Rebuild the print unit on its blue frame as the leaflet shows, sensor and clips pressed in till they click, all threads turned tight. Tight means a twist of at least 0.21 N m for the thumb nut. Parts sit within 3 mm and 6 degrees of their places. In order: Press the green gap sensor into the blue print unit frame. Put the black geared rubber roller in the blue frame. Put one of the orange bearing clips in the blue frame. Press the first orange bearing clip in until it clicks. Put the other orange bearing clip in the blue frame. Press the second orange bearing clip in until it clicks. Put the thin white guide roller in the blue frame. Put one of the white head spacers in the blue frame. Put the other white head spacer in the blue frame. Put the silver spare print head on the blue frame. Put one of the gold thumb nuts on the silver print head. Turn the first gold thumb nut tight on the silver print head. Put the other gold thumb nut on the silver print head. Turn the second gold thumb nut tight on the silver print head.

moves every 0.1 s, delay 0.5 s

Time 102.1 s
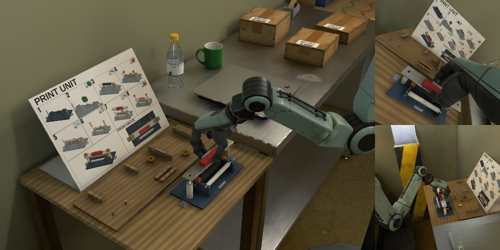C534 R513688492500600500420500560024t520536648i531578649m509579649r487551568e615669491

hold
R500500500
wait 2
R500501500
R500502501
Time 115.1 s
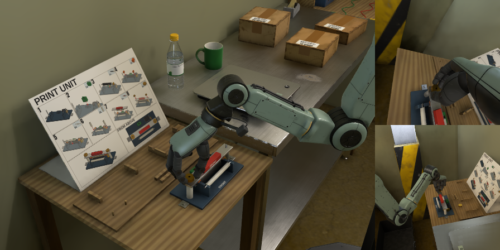C534 R499690473500600500404500471019t519537649i530575650m508575650r487552567e605667493

R500501500500507500500
R500500500500514500500
R500500500500516500500
R500500500500516500500
R500500500501517500500
R500500500501517500500
R500500500500517500500
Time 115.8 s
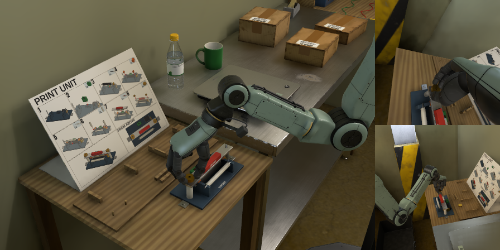C534 R499690473500600499403500475019t519537649i530575650m508574650r487552567e606667492

R500500500500516500500t501509498i499495499m500495498
R500500500500509500500t500503499i500498499m500498499
Rt500499500i500501500m500501500
hold
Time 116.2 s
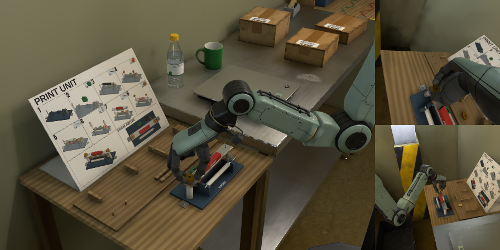C534 R499690473500600500400500501019t519537649i530575650m508574650r487552567e607667490

Ri500501500m500501500
R500500500t500499500i500501500m500501500
Rt500497500i500503500m500503500
Rt500494500i500506500m500506500r500498503
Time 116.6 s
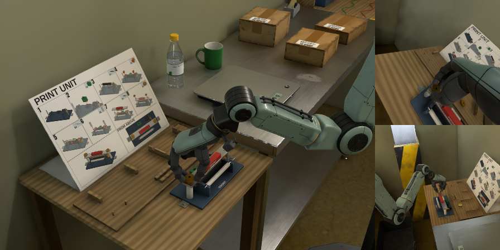C534 R499690473499600499402499522020t518536649i530575650m508575650r487552567e607667489

Rt501495500i500505500r500499506
Rt501498500i500502500m500503500r500499506
Rr500499507
Rr500499506
Rr500498505
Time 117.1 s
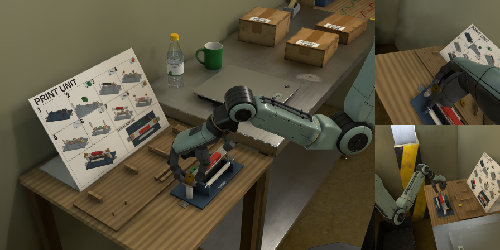C534 R499690473499600499402500522026t518533649i531579650m508578650r487552568e607667489

R499500500
R495500501501501500500
R490501502
R488501496
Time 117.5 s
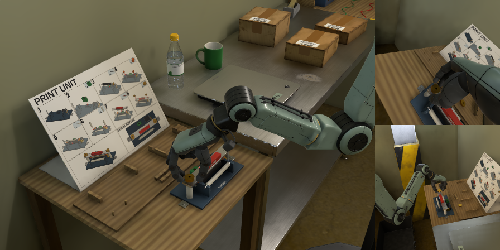C534 R499690473499600499402500522033t519530649i531582650m508582650r487550575e607667489

R488500491500500500500
R485501493t502507499
R483501499t502509499
R484500506t501511498
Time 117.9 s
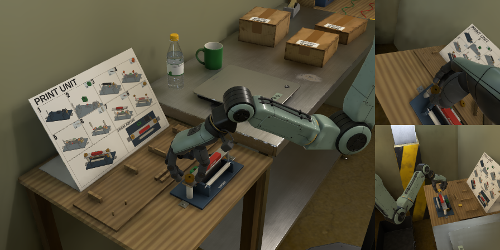C534 R497691474500600500403500523033t519530649i531582650m508582650r487548580e606667488

R488499513t498511498
R495499518t496509498
R503500518t493504499
R510500514t493499500
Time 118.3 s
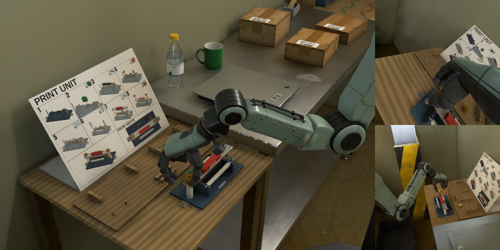C534 R492691471500600500403500523040t521523650i531582650m508582650r487548580e601665487

R514501508t494496501
R515501501t497493501
R515501495t499491502
R512501488t501489502
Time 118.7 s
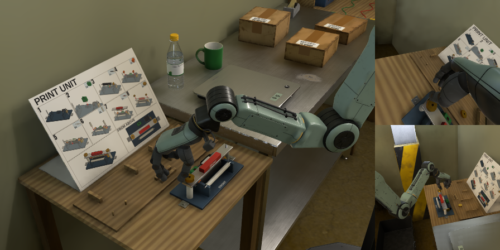C534 R488691476500600500403500523026t523538647i531582650m508582650r487548580e597664488

R506501484t504489502
R498501482t507492502
R491500484t509497501
R486500490t509502501
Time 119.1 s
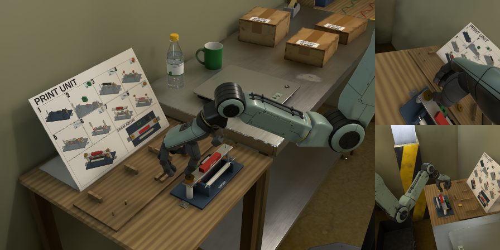C534 R492690479499600500403499523023t516540646i531582650m508582650r487548580e602666489

R483500498t507506500
R484499506t504508500
R488499512t500510499
R495499516t496510499
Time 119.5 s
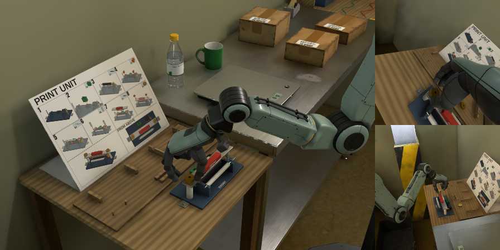C534 R495691473500600500403500523040t515523649i531582650m508582650r487548580e604666488

R502500518t493509498
R509500516t490503499
R515501511t489497500
R517501503t490493501
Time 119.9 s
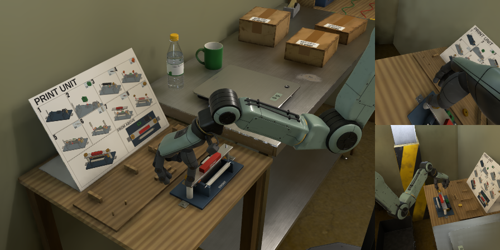C534 R489691472500600500403500523039t527524650i531582650m508582650r487548580e598664487

R516501494t493489502
R511501487t497488502
R506501484t501489502
R498501483t506491502
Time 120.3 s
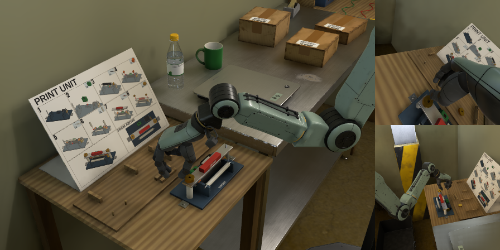C534 R490690478500600500403500523022t524541647i531582650m508582650r487548580e599665489

R491500485t508496501
R486500491t509501501
R483500498t508506500
R484499506t506510499
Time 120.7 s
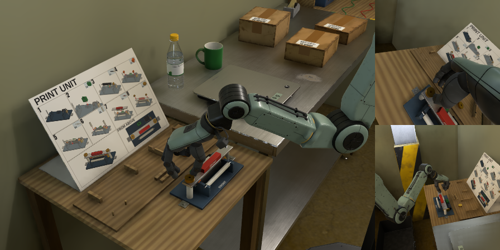C534 R495691476500600501403500523032t511531648i531582650m508582650r487548580e604666489

R487499512t502513499
R494500516t497514498
R501500518t493511498
R508500518t491508499
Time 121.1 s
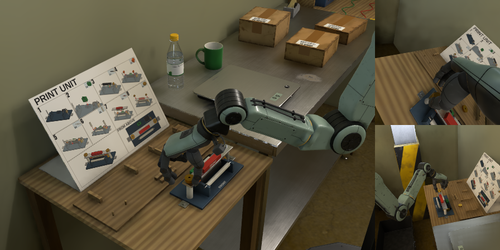C534 R492691471500600501403500523044t519519650i531582650m508582650r487548580e601665487

R515500512t489500500
R517501502t491495501
R516501493t492491501
R511501487t496489502
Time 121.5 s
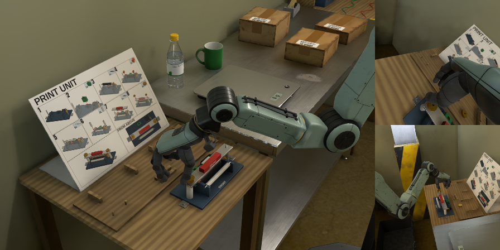C534 R488691475500600500403500523031t531532648i531582650m508582650r487548580e597664487

R506501484t500488502
R498501483t505489502
R491501484t509493502
R486501490t511499502
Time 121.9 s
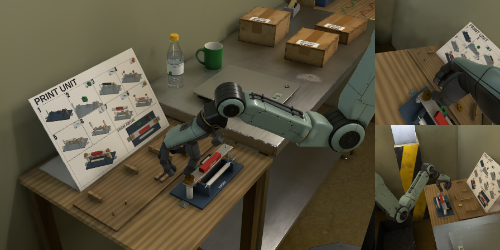C534 R493691479499600500403499523022t516541646i531582650m508582650r487548580e602666489

R483501497t511505501
R484500506t507510500
R487499513t503513499
R494499517t498514498
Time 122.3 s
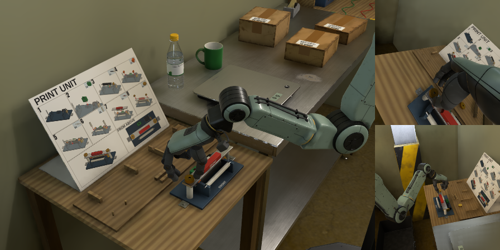C534 R495691474500600500403500523036t509527648i531582650m508582650r487548580e603666488

R502500518t494511498
R509500517t492506499
R514499511t489499500
R517500502t489494500
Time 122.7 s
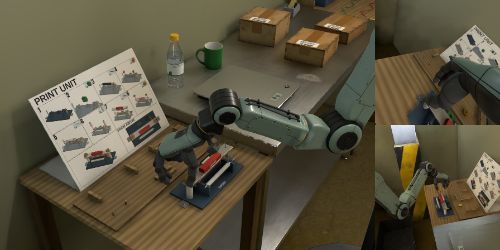C534 R489691472500600500403500523041t527522650i531582650m508582650r487548580e598664487

R517501494t489489501
R512500488t494487502
R506501485t499488503
R502502489t503490503
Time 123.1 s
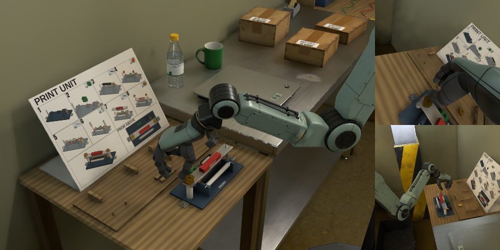C534 R490691479500600500403500523022t527541647i531582650m508582650r487548580e599665489

R500502495t506493502
Rt508497501
Rt507501500
Rt505503500
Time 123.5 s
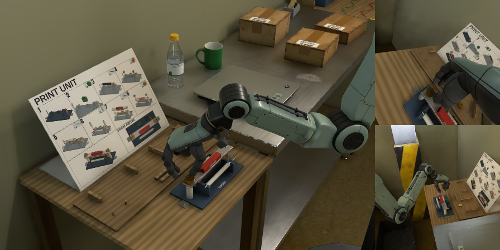C534 R496690476499600500403499523029t512534647i531582650m508582650r487548580e604666489

Rt504504500
Rt503505499
Rt502505499
Rt502506499
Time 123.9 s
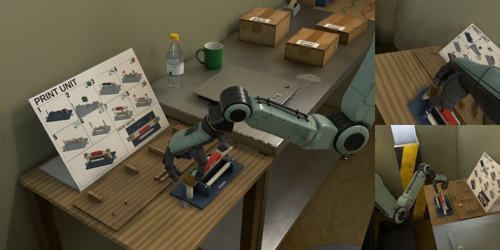C534 R496691474500600500403500523039t516524649i531582650m508582650r487548580e604666488

R498500497t501507499
R497500495t501508499
R497499494
R496499495t502509499
R494500496t502509499
R493500497t503510499
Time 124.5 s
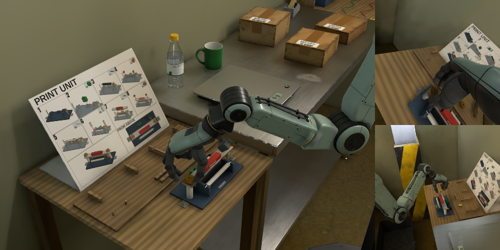C534 R496691474500600500403500523037t520526649i531582650m508582650r487548580e604666488

R493500498
R492500499t502511498
R492499499t500511498
R492499500t499512497
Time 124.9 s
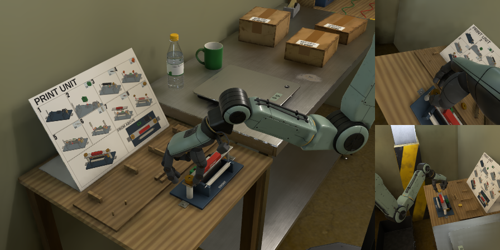C534 R495691472500600500403500523036t519527649i531582650m508582650r487548580e603666488

R493500502t497510498
R495501503
R495500504t496501500
R495500504t496498500
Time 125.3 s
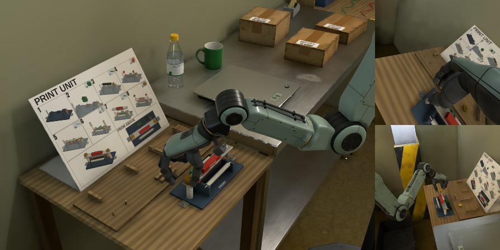C534 R493691471500600500403500523035t522528649i531582650m508582650r487548580e601665487

R495500505t495497500
R496500506t494498500
R497500507t493499500
R500500500500500500500t492500500
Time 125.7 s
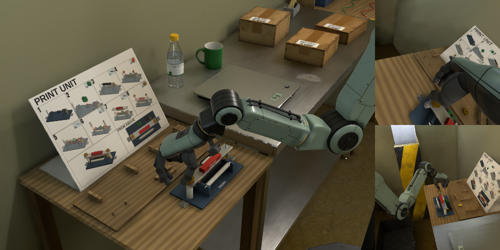C534 R490691471500600500403500523025t523538647i531582650m508582650r487548580e599665487

Rt490501499
Rt491501499
Rt492500499
hold
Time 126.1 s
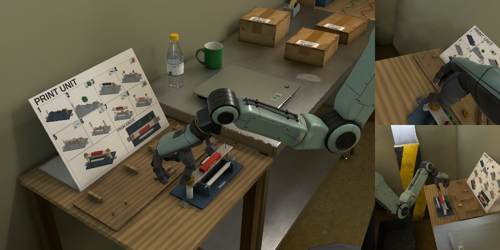C534 R488691472500600500403500523032t524531649i531582650m508582650r487548580e597664487

Rt492500499
R500499503t492499500
R500496503t491499500
R501493503
R501490503
R501491502
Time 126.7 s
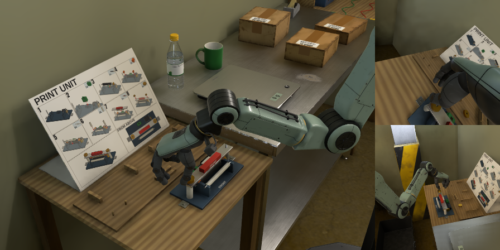C534 R488691471500600500403500523031t521532648i531582650m508582650r487548580e597664486

R501496501t499498500
Rt505499500
Rt507499500
R500500499
R501499499500498500500
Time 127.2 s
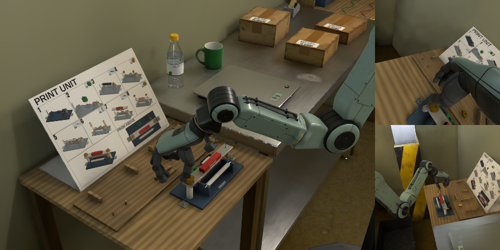C534 R488688471500600500403500523031t515532648i531582650m508582650r487548580e597664486

R504497501500492500500
R506497502500485500500
R509498502500478500500
R510499502500472500500
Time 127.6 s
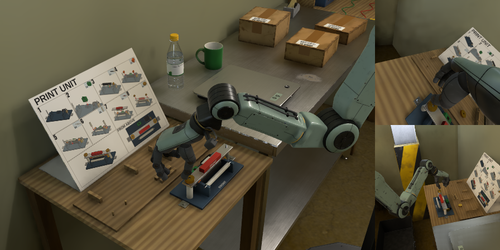C534 R488687472500600500403500523033t516530648i531582650m508582650r487548580e596663486

R510499502500469500500
R510500502500469499500
R509501502499469499500
R509502501499469499500
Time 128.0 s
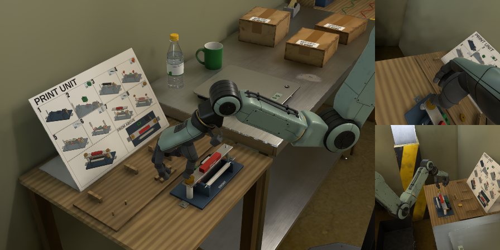C534 R490686472500600500401500511033t519530648i531582650m508582650r487548580e598664488

R509504502499469499500
R508507502499473499500
R505512501500481499500
R501513500500489500500t500502500i500499500m500497500
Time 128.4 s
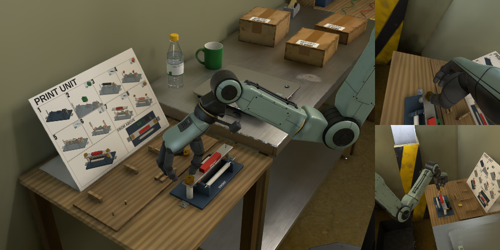C534 R494686473500600501406500466033t519530648i531582650m508582650r487548580e599665492

Rt500505500i500495500m500494500
Rt500508500i500492500m500491500
R501500500t500510500i500490500m500495500
Rt500498500i500496500m500495500
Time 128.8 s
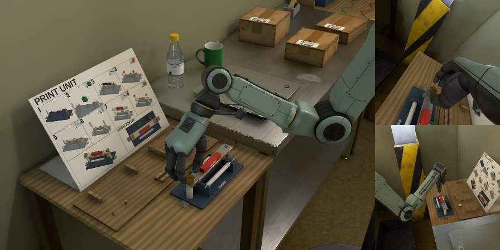C534 R498688473500600500431500428033t519530648i531582650m508582650r487548580e595663496

Rt501501500i500499500m500498499
Rt501512497i499495498m500493497r500501498
Rt502524493i498491497m499489495r500500496
R501501500500505499500t503529490i498488496m499486494
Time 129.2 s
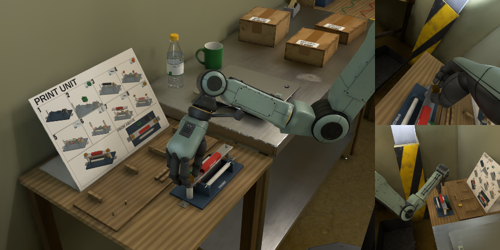C534 R498691473500600501439500421024t519534648i531577650m508576650r487548580e594663497

R500501500500519500500r500500496
R500500500500532500500t502524492r500500497
R500500500500537500500t504527490i498489496m499484493r500500497
R500500500501537501500r500501497
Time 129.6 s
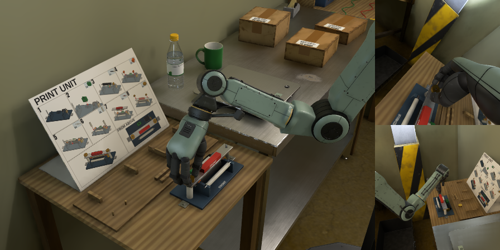C534 R499691473500600500438500421020t519535649i531574650m508574650r487548579e594663497

R500500501501536501500t508527491r500501497
R500500501500534500500r500501497
R500500500500534500500
R500500500501535500500t510526491r500501498
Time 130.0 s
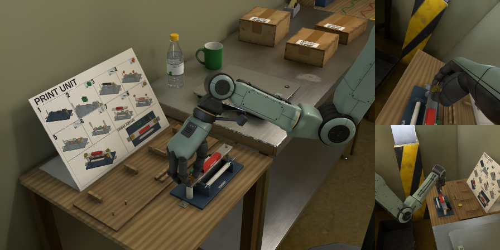C534 R499691473501600500420501441017t517537648i531572649m508575650r487549574e600665495

R500500500501536500500
R501500501501537500500
R501500501501538500500t513525491m499482492r500502499
R501500501500530500500
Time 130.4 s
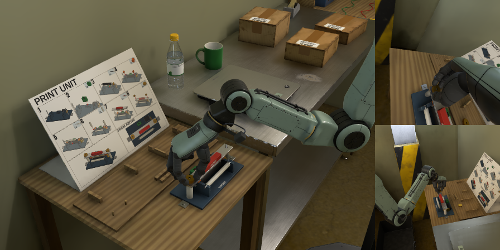C534 R499691473500600500400500491016t515538648i531571649m508575650r487549570e607667491

R501500501500515499500t515525491
hold
R502500502
Rt516525491
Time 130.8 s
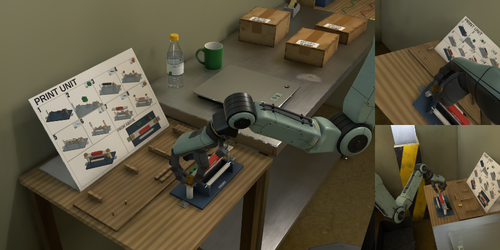C534 R498692472500600500410500544015t513539647i531570649m508576650r487550568e605666486

hold
hold
R502499502t509513497i498495499m500490497
Rt499500500i500499500m500499500
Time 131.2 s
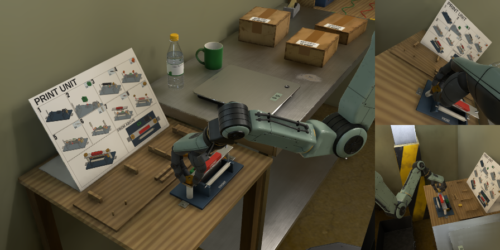C534 R498692472500600500425499566015t513539647i531570649m507576650r487552567e600665482

Rt500499500i500500499m500501500
R502498502i500501499
R502497502t501499500
R501497502500498500500i499501500m500500499
R501498501500485500500t501495500i499504500m500504499r500500501
R501499500500471499500t503494500i499508500m500505499r500498505
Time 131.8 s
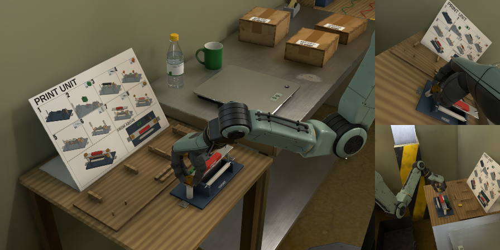C534 R498691472500600500425499566016t513538648i532571649m507577651r487552567e600665482

R501500500499465499500t505495501i499509501m501503500r500499506
R500500501499465500500i499505501r500499506
R500500501499465500500t503499501r500499506
R500499500499464500500i500499500r500498505
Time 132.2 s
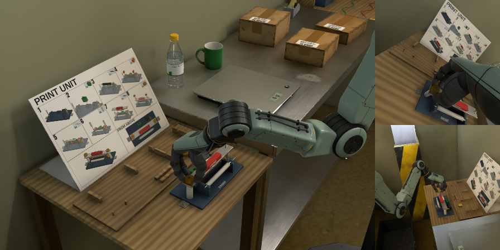C534 R498690473500600501425499566020t513537648i532574649m507578651r487552567e600665483

R500500500499464501500r500498504
R499500500499467501500t501500500
R499502501499479500500
R500503501t501503500i500498500m500498500
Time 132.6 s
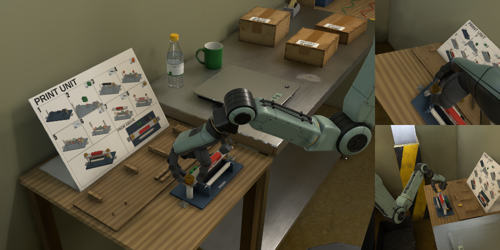C534 R499690473501600501403500524033t517531648i531583650m508582650r487551574e606667488

R500502500t500506500i500494500m500494500
Rt500509500i500491500m500491500
Rt500505500i500490500
Rt500500499i500494500m500499500
